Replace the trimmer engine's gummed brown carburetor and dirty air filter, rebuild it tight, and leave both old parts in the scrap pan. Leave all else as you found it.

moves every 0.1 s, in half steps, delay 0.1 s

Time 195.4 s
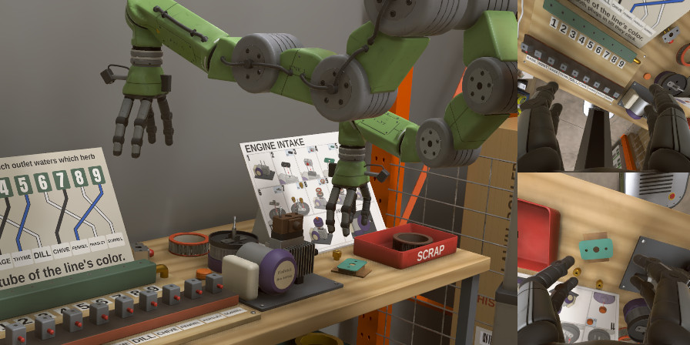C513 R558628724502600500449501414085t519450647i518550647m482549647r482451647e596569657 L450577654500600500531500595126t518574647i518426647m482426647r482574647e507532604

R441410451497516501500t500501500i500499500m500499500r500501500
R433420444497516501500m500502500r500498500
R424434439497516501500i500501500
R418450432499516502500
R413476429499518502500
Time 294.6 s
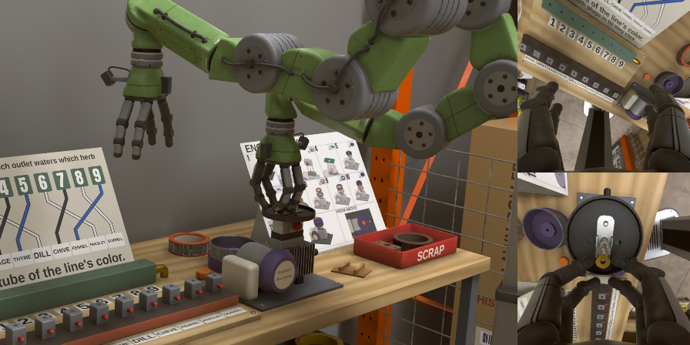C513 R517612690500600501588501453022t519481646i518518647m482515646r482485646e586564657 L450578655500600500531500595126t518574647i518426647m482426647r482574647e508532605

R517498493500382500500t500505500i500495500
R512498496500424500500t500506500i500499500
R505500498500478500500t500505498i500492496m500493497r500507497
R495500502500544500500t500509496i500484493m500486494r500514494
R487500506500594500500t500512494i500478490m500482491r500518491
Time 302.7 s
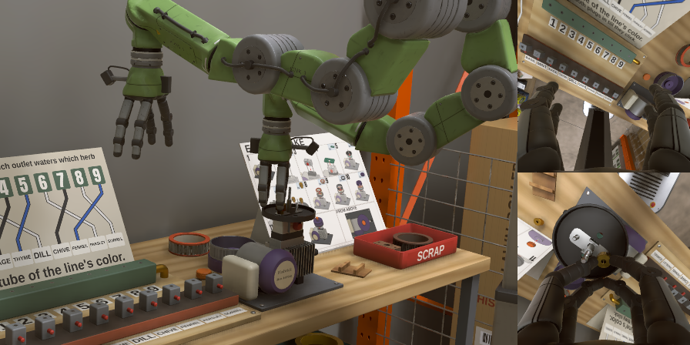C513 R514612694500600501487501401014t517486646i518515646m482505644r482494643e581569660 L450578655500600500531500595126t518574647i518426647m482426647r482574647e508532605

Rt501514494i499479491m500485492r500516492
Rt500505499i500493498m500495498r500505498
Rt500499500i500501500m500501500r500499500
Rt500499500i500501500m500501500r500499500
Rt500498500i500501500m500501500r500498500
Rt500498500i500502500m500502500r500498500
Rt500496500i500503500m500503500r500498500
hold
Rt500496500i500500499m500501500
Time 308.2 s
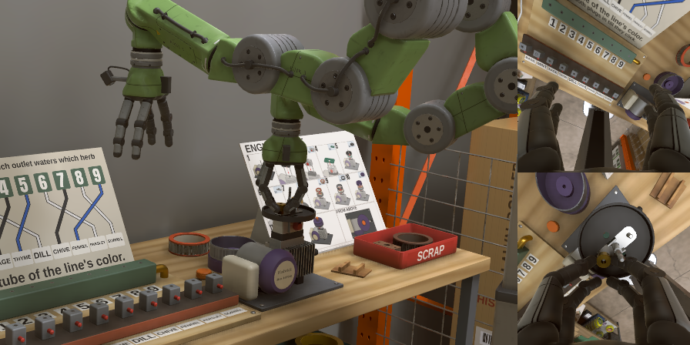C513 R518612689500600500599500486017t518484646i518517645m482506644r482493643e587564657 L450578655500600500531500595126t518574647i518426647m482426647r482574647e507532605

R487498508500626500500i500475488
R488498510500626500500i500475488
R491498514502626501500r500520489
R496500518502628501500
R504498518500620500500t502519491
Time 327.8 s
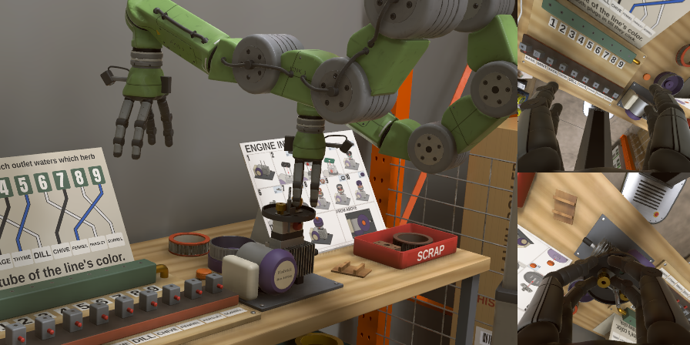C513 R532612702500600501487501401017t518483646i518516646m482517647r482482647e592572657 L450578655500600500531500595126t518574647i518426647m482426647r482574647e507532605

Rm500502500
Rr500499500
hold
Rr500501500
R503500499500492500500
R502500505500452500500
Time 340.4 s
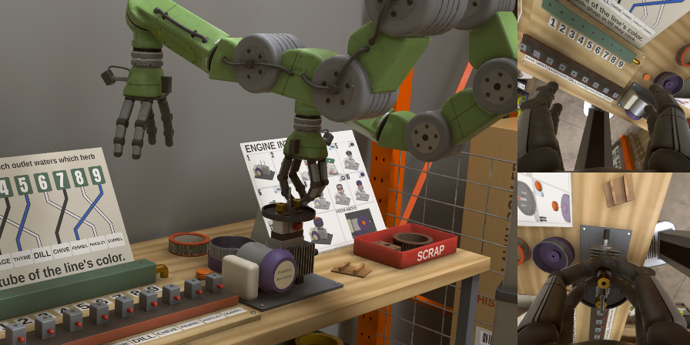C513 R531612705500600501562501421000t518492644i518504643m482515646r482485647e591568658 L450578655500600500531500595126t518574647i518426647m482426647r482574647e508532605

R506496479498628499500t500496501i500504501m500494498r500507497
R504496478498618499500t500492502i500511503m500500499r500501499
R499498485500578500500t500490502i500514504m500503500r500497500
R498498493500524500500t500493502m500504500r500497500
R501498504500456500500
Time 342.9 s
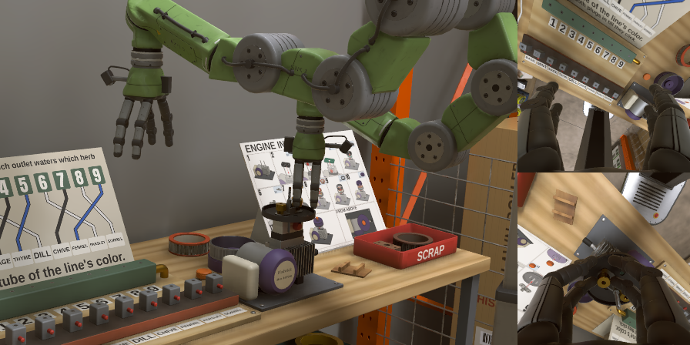C513 R532612702500600500488500401018t518482646i518516646m482518646r482482647e592571657 L450578655500600500531500595126t518574647i518426647m482426647r482574647e507532605

R500500513500406500500m500503500
R498500516500380500500r500499500
R495498515500374500500
R490498511500374500500m500500501
R486498510499374502500t500502500i500497500m500498500r500503500
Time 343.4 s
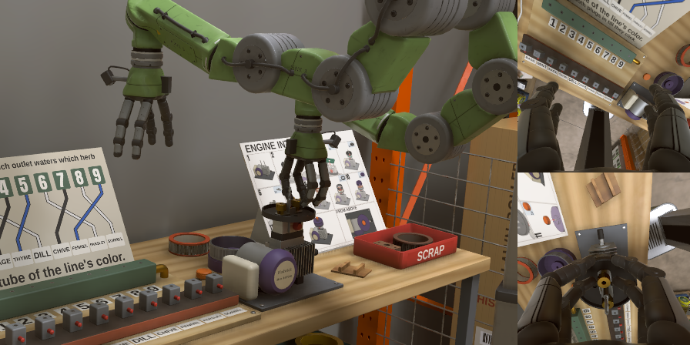C513 R531612706500600500576500435023t518480646i518519647m482521647r482480647e590566659 L450578655500600500531500595126t518574647i518426647m482426647r482574647e507532605

R485498505501374503500t500504500i500495500m500495500r500505500
R484496503501382503500t500504500i500495500m500495500r500505500
R490496498502424501500t500504500i500495500m500495500r500505500
R498498495500478500500t500501500i500498499m500498499r500503499
R510498491500544500500t500504498i500493497m500492497r500510496
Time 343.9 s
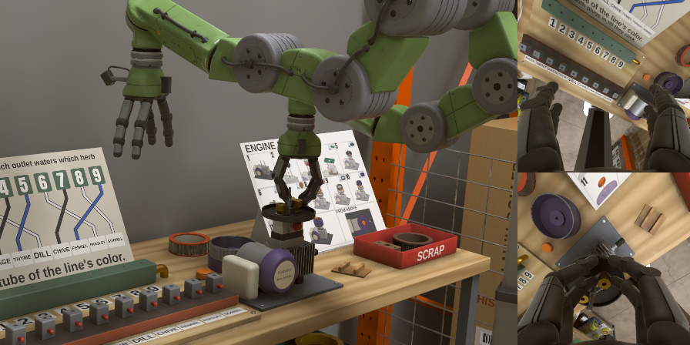C513 R527612708500600500600500506012t518485646i518513647m482517647r482483648e588563660 L450578656500600500531500595126t518574647i518426647m482426647r482574647e508532605

R517498489500594500500t500508497i500487494m500485494r500517493
R519498488500622500500t500511495i500483492m500480491r500521490
R518498485500626500500r500520491
R514498484500628500500t500502499i500496498m500486494r500516493e509516493
R509498480500628500500t500499501i500501501m500491497r500511496e506514494
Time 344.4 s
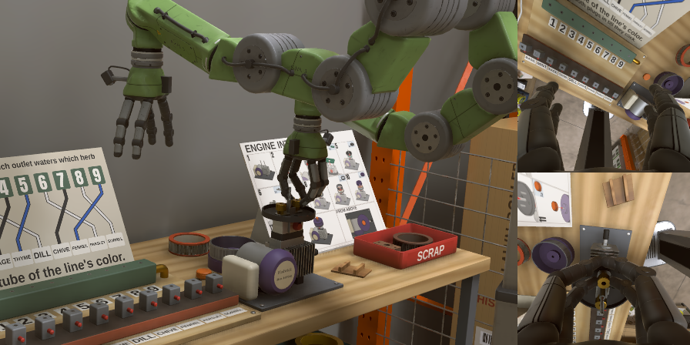C513 R531612706500600501570500429000t518492643i518503642m482515646r482484647e590567659 L450578655500600500531500595126t518574647i518426647m482426647r482574647e508532605

R506496477500628500500t500496501i500505502m500494498r500507497
R504496478500618500500t500493502i500511503m500499499r500501499
R501498485500576500500t500491502i500514503m500503500r500497500
R498498493500532500500m500504500r500497500
Rt500496501i500507502m500504501
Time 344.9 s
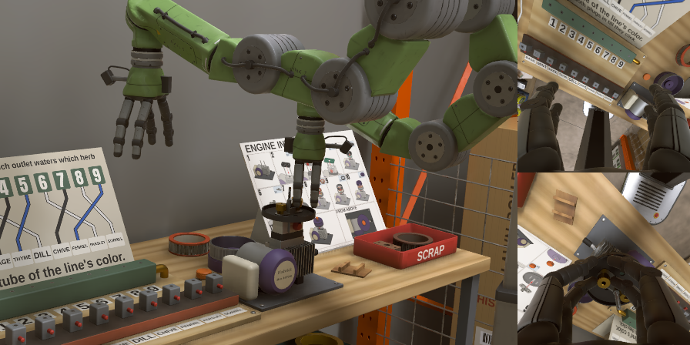C513 R532612702500600501488501401016t518483646i518515645m482517646r482482647e592571657 L450578655500600500531500595126t518574647i518426647m482426647r482574647e507532605

Ri500503501
Rm500503501
hold
R503500499500490500500m500504501
R502500505500450500500
R500500513500406500500
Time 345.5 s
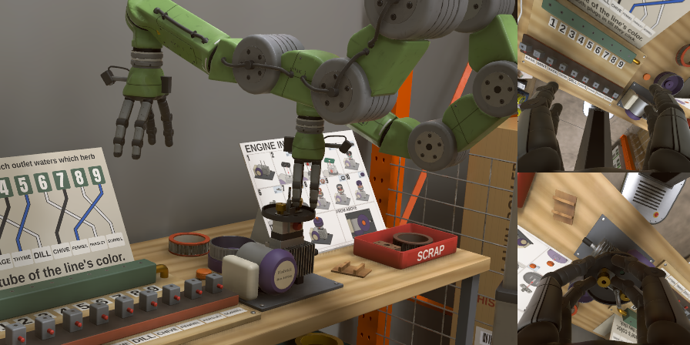C513 R532612702500600501500501400023t518481647i518519647m482518646r482480647e592570657 L450578655500600500531500595126t518574647i518426647m482426647r482574647e507532605

R497500514500380500500
R493498514500374500500m500501500
R491498514500374500500m500498500
R488498510500374500500t500503500i500497500m500496500r500503500
R485498505501374503500t500505500i500495500m500494500r500505500
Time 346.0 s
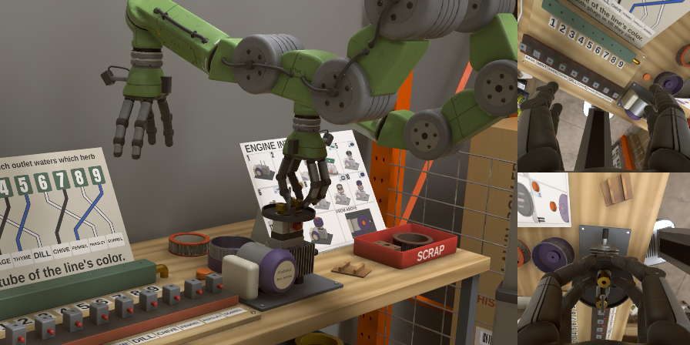C513 R530612706500600500583500444023t518481647i518519647m482521647r482480647e590566659 L450578655500600500531500595126t518574647i518426647m482426647r482574647e507532605

R484498503501382503500t500505500m500494500r500505500
R489498500502424501500t500502500i500498500m500497500r500501500
R497498497500478500500t500503498i500495498m500494497r500506497
R510498491500544500500t500507496i500489495m500487494r500513494
R517498489500594500500t500511495i500483492m500481491r500520491
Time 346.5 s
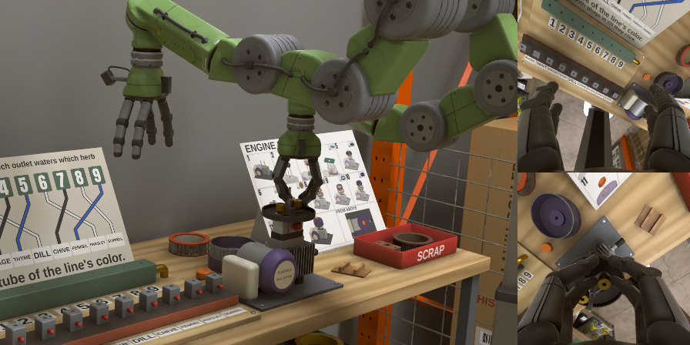C513 R527612708500600500600500503010t518487646i518513646m482516647r482483646e588562660 L450578656500600500531500595126t518574647i518426647m482426647r482574647e507532605

R519496488500620500500t500509496m500481492r500519492
R516496485499628502500
R513496481500630500500t500498501i500502501m500491497r500510497
R510496478500628500500t500495502i500507503m500496499r500504499
R506496479500628500500t500494502i500508503m500498499r500503499
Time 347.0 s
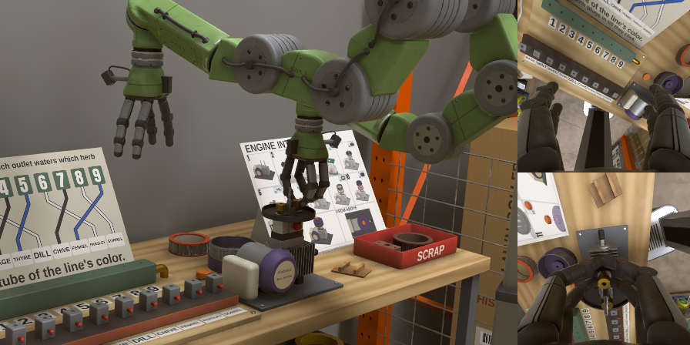C513 R532612705500600501553501415000t518491644i518506642m482515646r482484646e591568658 L451578655500600500531500595126t518574647i518426647m482426647r482574647e507532605

R501498479500620500500t500492502i500510503m500501500r500499500
R499498485500580500500t500492502i500509502m500503500r500497500
R500498494500524500500i500507502m500503500
R501500504498458499500m500504500r500498500
R500500513498406499500r500499500
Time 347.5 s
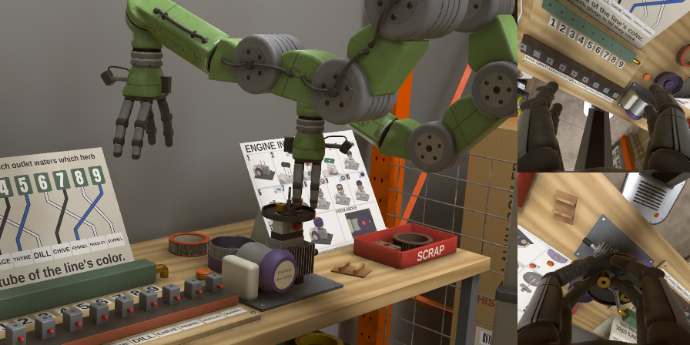C513 R532612702500600501493501400021t518481647i518518646m482517646r482481647e592571657 L450578655500600500531500595126t518574647i518426647m482426647r482574647e507532605

R496500516500380500500m500504501
R493498514499374502500m500502501
R490496511500374500500m500500501e491472507
R488496510502376501500t500503500i500497500m500497500r500503500e491472507
R485498507501376503500t500505500i500495500m500494500r500505500
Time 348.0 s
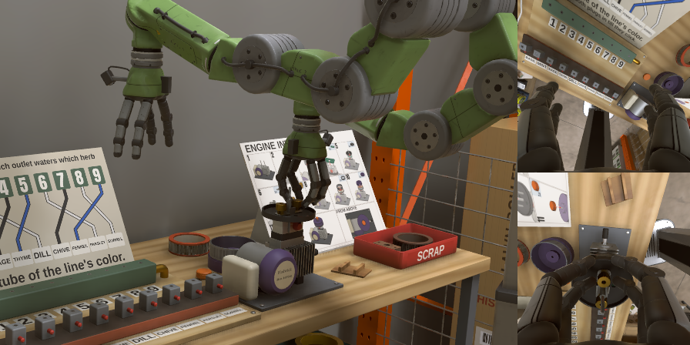C513 R530612706501600500583499444023t518481647i518519647m482521647r482480647e590566659 L450578655500600500531500595126t518574647i518426647m482426647r482574647e507532605

R484500503499382502500t500505500i500494500m500494500r500505500
R490498498502424501500t500504500m500494500r500505500
R498498495502476501500t500502499i500496498m500494498r500505498
R510498491499544502500t500506497i500490495m500488494r500512495
R517498489499594502500t500510495i500484492m500481491r500519491
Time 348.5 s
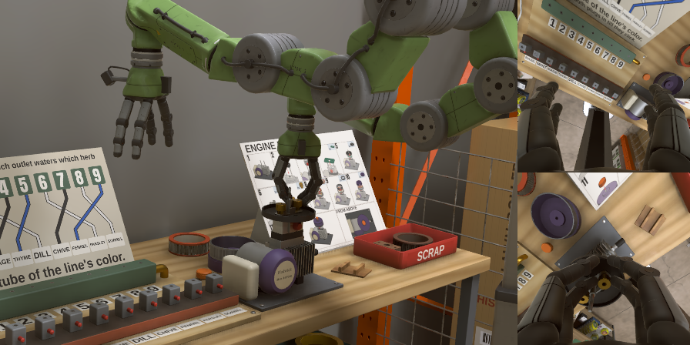C513 R527612708500600500600500504009t518487646i518512646m482516647r482484647e588562660 L450578656500600500531500595126t518574647i518426647m482426647r482574647e507532605

R519498488500622500500t500510495i500486493m500480491r500519491
R518498485500628500500t500506497i500491496m500481491
R513496481500628500500t500499500i500501501m500490496r500510496
R510496478500628500500t500496502i500506503m500496499r500504499
R506496477498630499500t500494502i500508503m500498499r500503499
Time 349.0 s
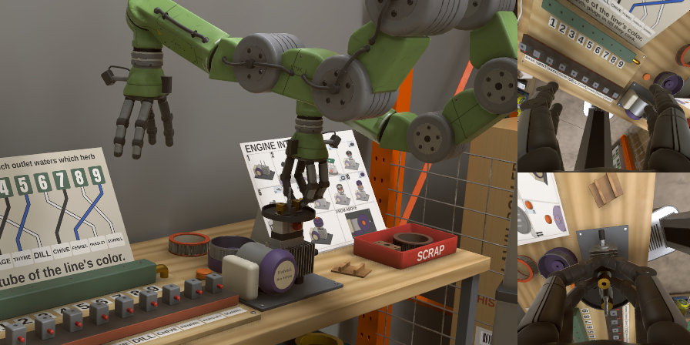C513 R532613704500600501543501410000t518490644i518506643m482516646r482484646e591568658 L450578655500600500531500595126t518574647i518426647m482426647r482574647e507532605

R502496477498622499500t500493502i500511503m500501500r500499500
R499498485500578500500t500492502i500511502m500503500r500497500
R500498494500524500500t500494501m500503500
R501498504500458500500m500504501
R500500513500406500500
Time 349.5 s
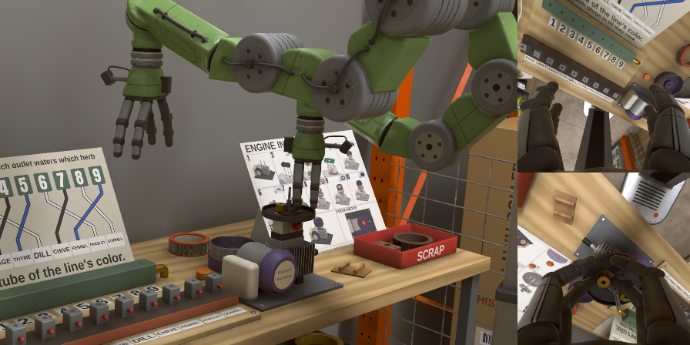C513 R532612702500600500492500400022t518481647i518518646m482517646r482481647e592571657 L450578655500600500531500595126t518574647i518426647m482426647r482574647e507532605

R496500516500380500500m500504500
R495498515500374500500m500502500
R489498513500374500500m500500499
R488498510500374500500t500503500i500498500m500497500r500503500
R485498507501374503500t500505500i500496500m500495500r500505500
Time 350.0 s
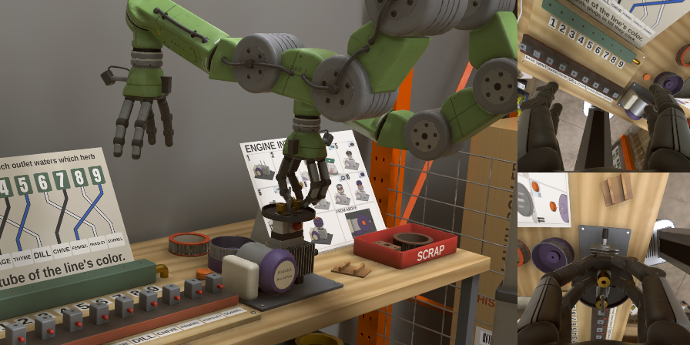C513 R530613706500600500583500444023t518480646i518519646m482520646r482481647e590566659 L450578655500600500531500595126t518574647i518426647m482426647r482574647e507532605

R484498503501382503500i500496500r500505500
R490498498500424500500t500505500i500495500m500495500r500501500
R499498496500478500500t500501500i500499500m500498499r500503499
R510498491499544502500t500504498i500493497m500492497r500510496
R517498489499594502500t500508496i500487494m500485494r500517493
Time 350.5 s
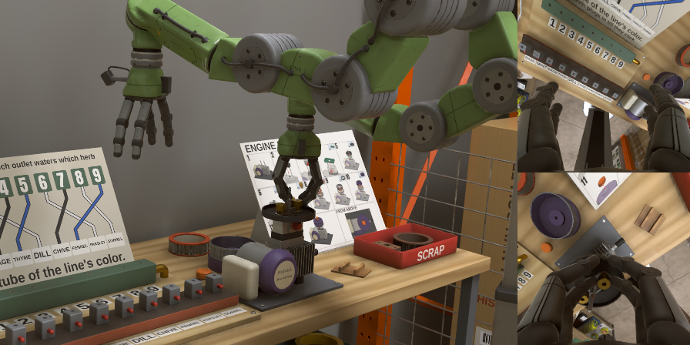C513 R527612708500600500600500503012t518487646i518514646m482516647r482483647e588562660 L450578656500600500531500595126t518574647i518426647m482426647r482574647e508532605

R519498488500620500500t500511495i500483493m500481492r500521491
R518498485500628500500i500488494
R513498481500628500500t500502499i500496499m500486494r500516494
R509496480500628500500t500499501i500502501m500491497r500511496
R506496479498626499500t500496501i500505502m500494498r500508497
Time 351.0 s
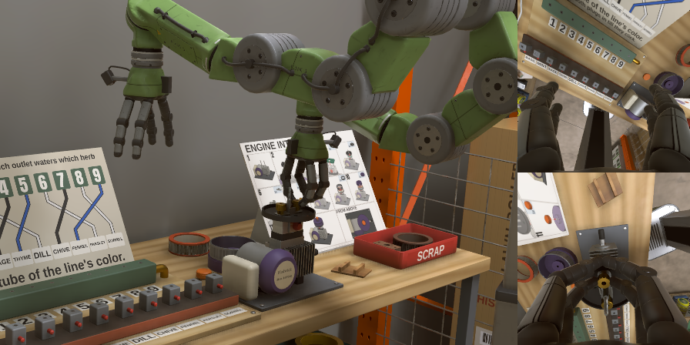C513 R532613705499600501552501415000t518492644i518505642m482515646r482484646e591568658 L450578655500600500531500595126t518574647i518426647m482426647r482574647e508532605

R503498480498618499500t500492502i500510503m500500499r500501499
R499498485500578500500t500490502i500512503m500503500r500497500
R498498493500524500500t500492502i500510503m500503500r500496500
R501498504500458500500m500504501
R500498513500406500500
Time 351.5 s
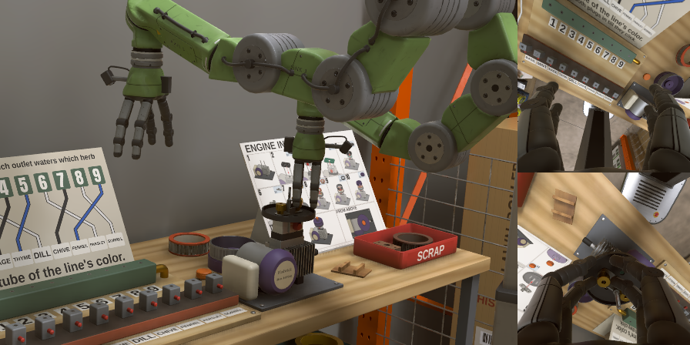C513 R532612702500600500500500400021t518481647i518518647m482517646r482481647e592571657 L450578655500600500531500595126t518574647i518426647m482426647r482574647e507532605

R498500516500380500500m500504501e493472508
R495498515500374500500i500501500m500501500
R491498512500374500500r500501500
R486498510502374501500t500503500i500496500m500496500r500503500
R483498505502374501500t500505500i500494500m500494500r500505500
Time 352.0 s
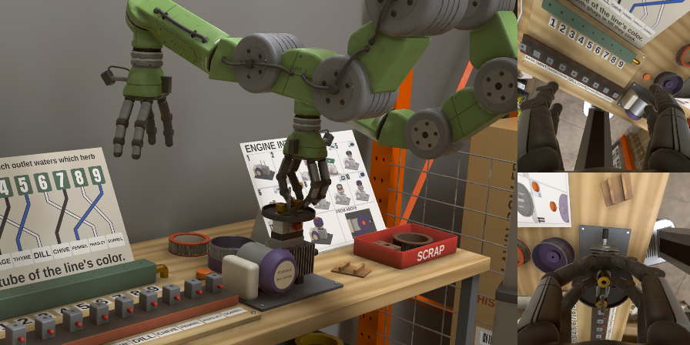C513 R530612706500600499583500444023t518481647i518519647m482520647r482480647e590565659 L450578655500600500531500595126t518574647i518426647m482426647r482574647e507532605

R484498503502382501500t500505500r500505500
R489498500500424500500t500504500i500496500m500498500r500505500
R498498495499478502500t500502499i500496498m500495498r500504498
R510500491499544502500t500505498i500491496m500489496r500511496
R519500490500594500500t500510495i500485493m500482492r500517492
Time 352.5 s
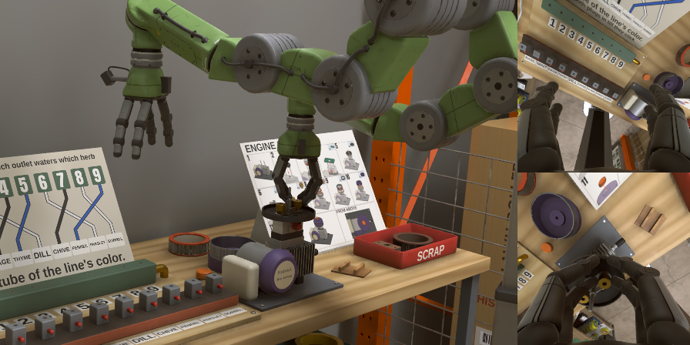C513 R527612708500600500600500503009t518487646i518512646m482517647r482484647e588562660 L450578656500600500531500595126t518574647i518426647m482426647r482574647e508532605

R519498488500622500500t500511495i500484493m500480491r500519492
R518498485500628500500i500490495
R513498481500628500500t500499500i500499500m500490496r500510496
R510498478500628500500t500496501i500505502m500495498r500505498
R506496479500628500500t500495502i500507503m500497499r500503499
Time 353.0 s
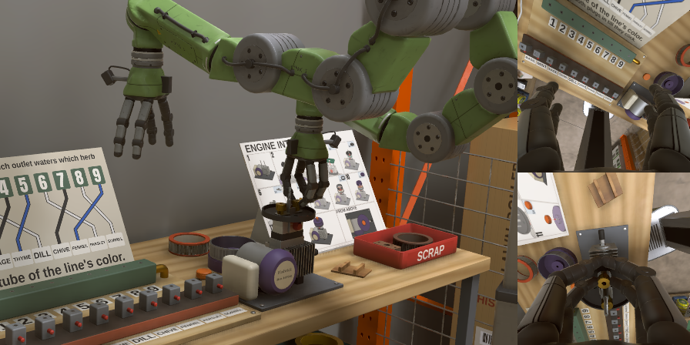C513 R532613704500600501543501410000t518490644i518505643m482515646r482484646e591568658 L450578655500600500531500595126t518574647i518426647m482426647r482574647e507532605

R501496479500620500500t500493502i500511503m500501500r500499500
R499496485500580500500t500492502i500512502m500503500r500497500
Rm500503500r500497500
Rm500503500r500498500
Rm500503500
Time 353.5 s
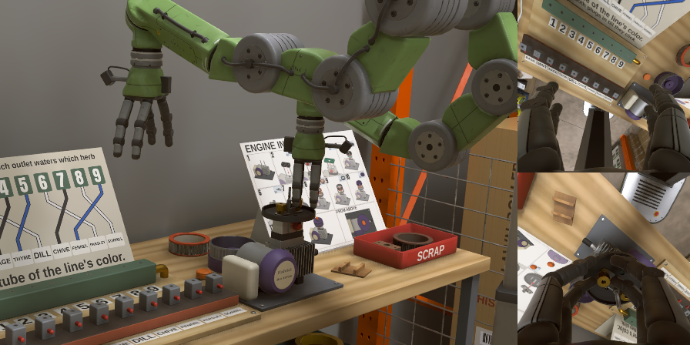C513 R532612702500600501487501401021t518481647i518518646m482518646r482481647e592571657 L450578655500600500531500595126t518574647i518426647m482426647r482574647e507532605

Rm500503501
Rm500503501
R503500499500492500500m500503501
R501500504500452500500
R500500511500406500500
R497500514500380500500
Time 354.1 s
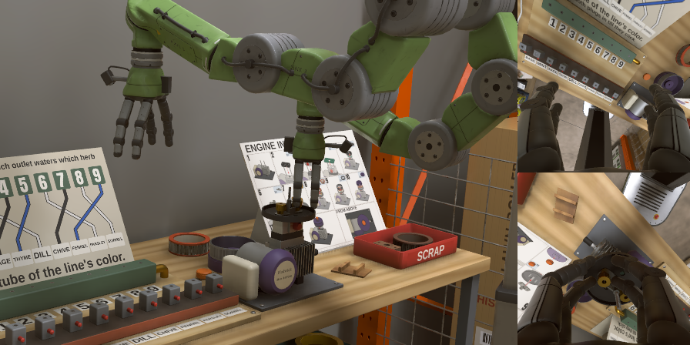C513 R532612702500600501500501400023t518481647i518519646m482519646r482480647e592570657 L450578655500600500531500595126t518574647i518426647m482426647r482574647e507532605

R493498514500374500500m500501500
R489498513500374500500m500499500
R486498510500374500500t500503500i500498500m500497500r500503500
R485498507502376501500t500506500i500496500m500495500r500505500
R484498503501382503500m500495500r500505500
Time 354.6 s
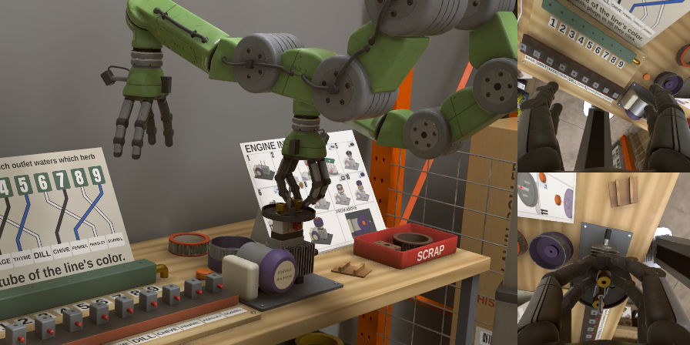C513 R529613706500600500593500464020t518482647i518518646m482519647r482481647e589564660 L450578655500600500531500595126t518574647i518426647m482426647r482574647e507532605

R492498499499424502500t500504500i500496500m500494500r500505500
R499498496500478500500t500502499i500498500m500496499r500503499
R510498491500544500500t500507497i500490496m500488495r500513495
R517498489500594500500t500514493i500481491m500479490r500523489
R519498488500622500500t500517491i500475487m500472485r500529485
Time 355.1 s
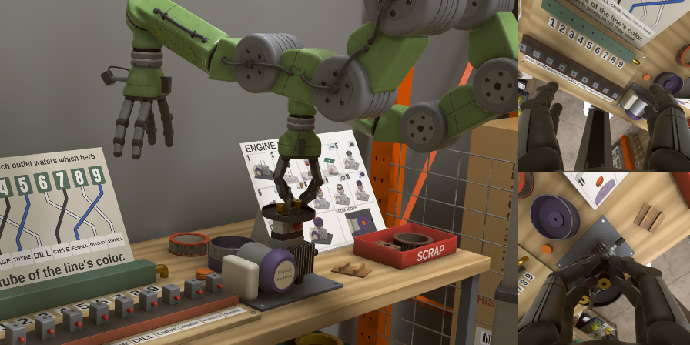C513 R528612707500600500600500496008t518489646i518513646m482516647r482483647e588563660 L450578656500600500531500595126t518574647i518426647m482426647r482574647e508532605

R516498485500628500500i500482490r500529485
R513496481500628500500t500506497i500492496m500481491r500520491e509516493
R510496478500628500500t500501499i500498499m500486494r500515494e507514492
R506496477500628500500t500497500i500502500m500490496r500511496
R502496477500620500500t500490502i500509503m500498499r500503499
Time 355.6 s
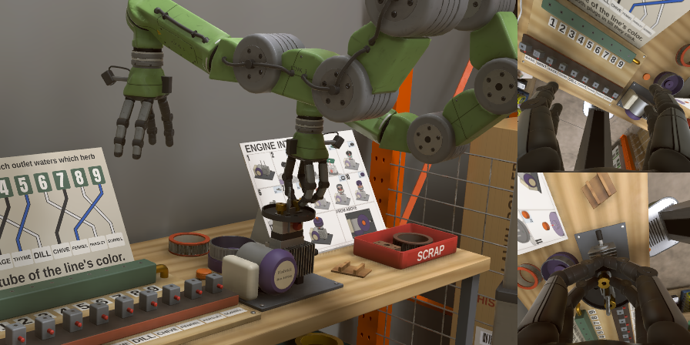C513 R532613704500600501543501410000t518494643i518506642m482515646r482485646e591568658 L451578655500600500531500595126t518574647i518426647m482426647r482574647e507532605

R499496485500580500500t500487503i500514504m500504500r500497500
R498498493500526500500t500489503r500497500
R501498504500458500500m500504501r500497500
R500500513498406499500
R498500516498382499500m500504501r500499500
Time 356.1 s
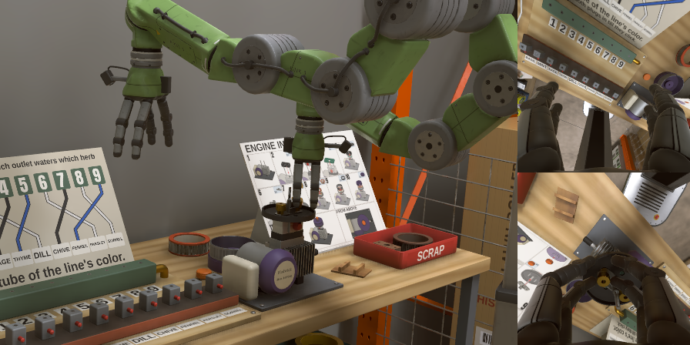C513 R532612702500600501500501400023t518480647i518519646m482518646r482481647e592570657 L450578655500600500531500595126t518574647i518426647m482426647r482574647e507532605

R495498515500376500500t500501500i500499500m500502500r500501500
R490498511501374503500m500499500r500501500
R487498508499374502500t500503500i500498500m500496500r500503500
R485498505500374500500t500505500i500496500m500495500r500505500
R484496503502382501500t500505500i500496500m500494500r500505500
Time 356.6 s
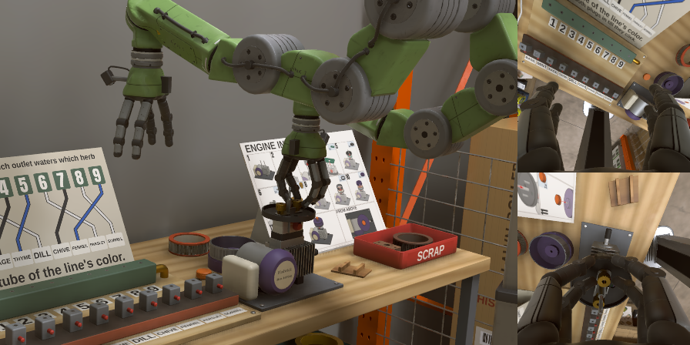C513 R529612706500600500593500463021t518482647i518519646m482519647r482482647e589563660 L450578655500600500531500595126t518574647i518426647m482426647r482574647e507532605

R489498500501422503500t500505500i500495500m500495500r500505500
R498498495499476502500t500501499i500498499m500496498r500504498
R510500491500544500500t500507497i500490496m500487495r500514495
R517498489500596500500t500513494i500481491m500477489r500524489
R520498486500622500500t500517491i500476487m500471484r500530484
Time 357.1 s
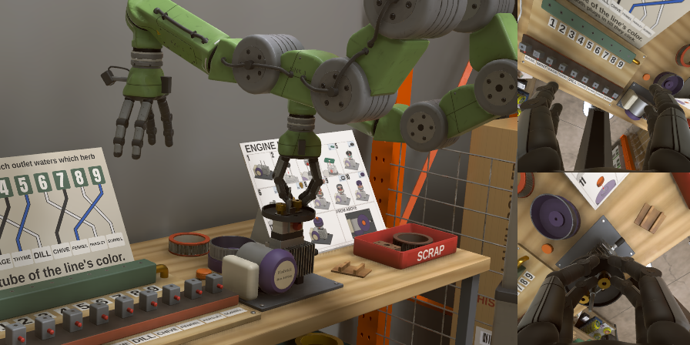C513 R528613707500600500599500487004t518490645i518510644m482516647r482484647e589564660 L450578656500600500531500595126t518574647i518426647m482426647r482574647e508532605

R518498485500628500500t500512494i500483491m500471485
R514498484500628500500t500505497i500492496m500481491r500521490
R511498483500626500500t500500499i500498499m500486494r500516493
R509498482500626500500t500497501i500502501m500490497r500511496
R505498481500618500500t500491502i500510503m500498499r500503498
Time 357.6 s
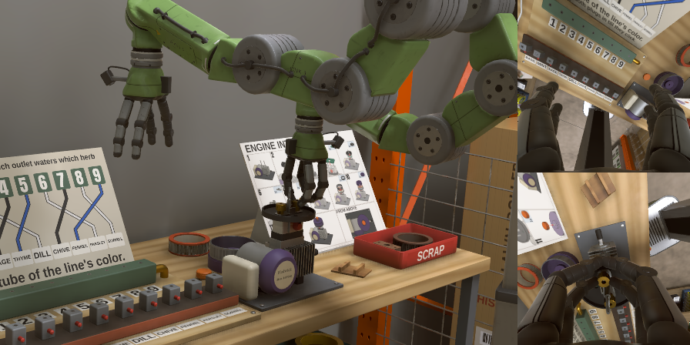C513 R532612704500600501532501405000t518492643i518505642m482515646r482484647e591570657 L450578655500600500531500595126t518574647i518426647m482426647r482574647e507532605

R505498487498578499500t500488503i500515505m500504501r500497500
R506498494498524499500i500513504m500505501r500496500
R504498506500456500500m500505501
R502500513500406500500m500503500
R496500516500380500500t500500501i500501500e491472507
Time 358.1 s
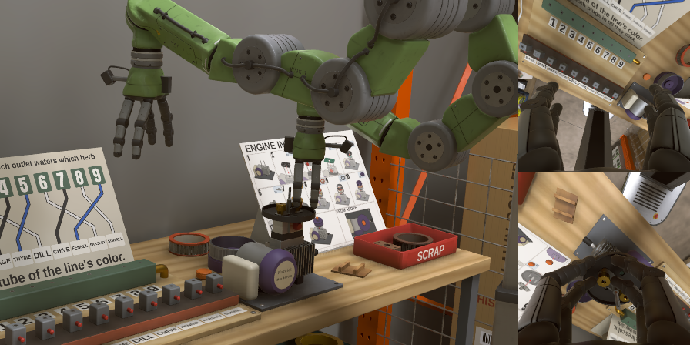C513 R532612703500600500509501400024t518480646i518520647m482519647r482480647e591570657 L451578655500600500531500595126t518574647i518426647m482426647r482574647e507532605

R490498516500374500500
R487498512502374501500m500499500
R488500509502374501500t500503500i500497500m500497500r500503500
R485498505502374501500t500506500i500495500m500495500r500505500
R485498501500382500500t500506500i500495500m500495500r500505500
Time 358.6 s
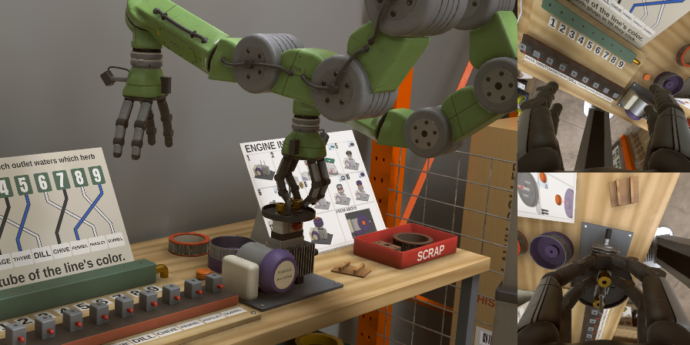C513 R530613706500600500589500454023t518481647i518520647m482519647r482480647e589564659 L450578655500600500531500595126t518574647i518426647m482426647r482574647e507532605

R490498498500424500500t500505500i500495500m500495500r500505500
R498498495499478502500t500503498i500496498m500496498r500505498
R510498491499544502500t500508496i500488495m500487494r500515494
R517498489500594500500t501500500i500499500m500495499r500505499
R519498488500622500500t500498502r500504500
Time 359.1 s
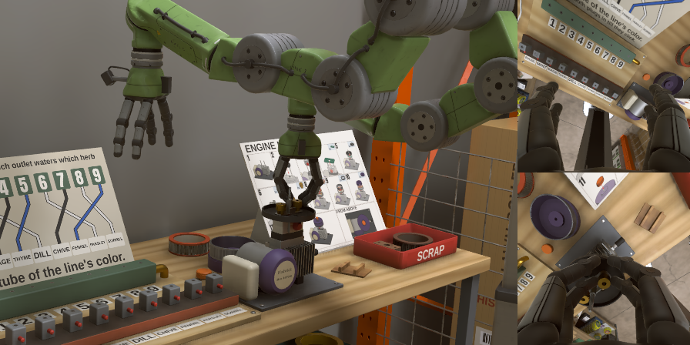C513 R528612707500600500599500486002t518491644i518509644m482515646r482484647e589563659 L450578656500600500531500595126t518574647i518426647m482426647r482574647e508532605

R517498487500628500500t500496502m500495501r500505500
R516500486500626500500r500507498
R512500485501626498500t500496500i500504501m500497499r500505498
R509500482500626500500t500493500i500507500m500502498r500500498
R505500481500618500500m500502498
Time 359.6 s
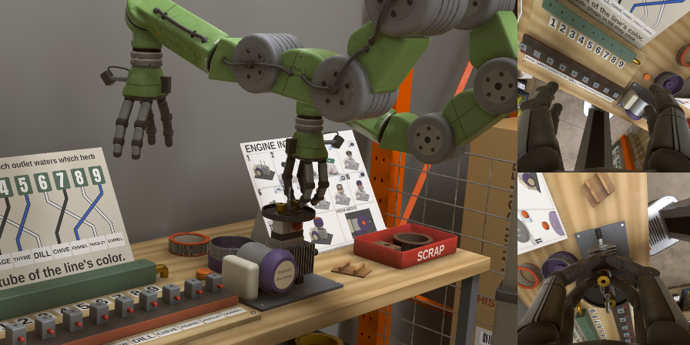C513 R532612704500600501542501409010t519487647i518513646m482516648r482483648e591568658 L450578655500600500531500595126t518574647i518426647m482426647r482574647e507532605

R503498486498576499500m500502498r500499498
R498496493498522499500
R494496504500456500500m500502499r500498500
R493498512500406500500m500502500
R496500516500380500500m500501501
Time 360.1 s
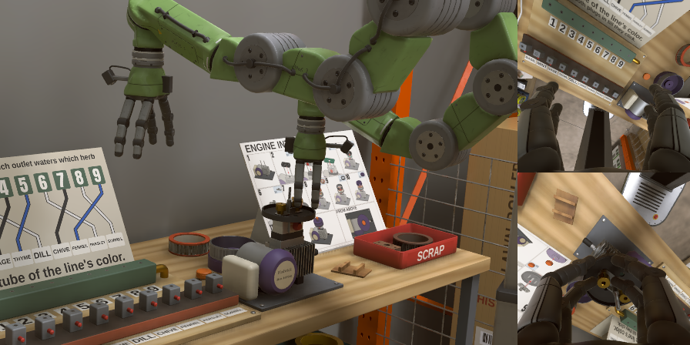C513 R532612702500600500500500400023t519481647i518519646m482519646r482482646e592570657 L451578655499600500531500595126t518574647i518426647m482426647r482574647e507532605

R495498515500374500500
R491498512499374502500
R488498510499374502500t500503500i500498500m500498500r500502500
R485498507501374503500t500505500i500496500m500495500r500504500
R484498503502382501500t500505500m500495500
